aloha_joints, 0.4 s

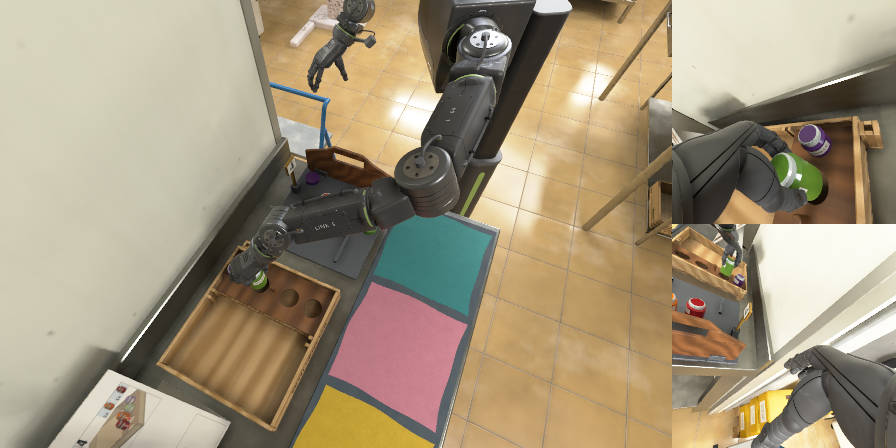R joints 137 12 -139 140 45 -44 124, 378 -29 222, 0 0 -100, 92 39 0, 81, tips 13 -10 103, 18 89 104, 3 90 105, -11 90 102, -24 88 86. L joints 81 65 -105 71 70 -34 39, 591 497 99, 0 0 -100, -96 -29 0, 38, tips 13 -10 104, 20 -60 105, 5 -61 105, -9 -36 47, -18 -35 42. Torso joints 844. Base. Camera 381 839 857, 0 -53 -85, -100 5 -3
[1.407, 1.135, -1.833, 1.238, 1.216, -0.592, 0.676, 0.47, 0.013, -0.010, 0.104, 0.020, -0.060, 0.105, 0.005, -0.061, 0.105, -0.009, -0.036, 0.047, -0.018, -0.035, 0.042, 2.393, 0.218, -2.423, 2.452, 0.786, -0.760, 2.163, 1.00, 0.013, -0.010, 0.103, 0.018, 0.089, 0.104, 0.003, 0.090, 0.105, -0.011, 0.090, 0.102, -0.024, 0.088, 0.086, 0.844, 0.000, 0.000, 0.000]

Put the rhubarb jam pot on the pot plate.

[1.398, 1.120, -1.833, 1.212, 1.252, -0.599, 0.645, 0.29, 0.015, -0.030, 0.101, 0.019, -0.051, 0.103, 0.005, -0.053, 0.103, -0.009, -0.036, 0.047, -0.018, -0.034, 0.043, 2.393, 0.218, -2.423, 2.452, 0.786, -0.760, 2.163, 1.00, 0.013, -0.010, 0.103, 0.018, 0.089, 0.104, 0.003, 0.090, 0.105, -0.011, 0.090, 0.102, -0.024, 0.088, 0.086, 0.845, 0.000, 0.000, 0.000]
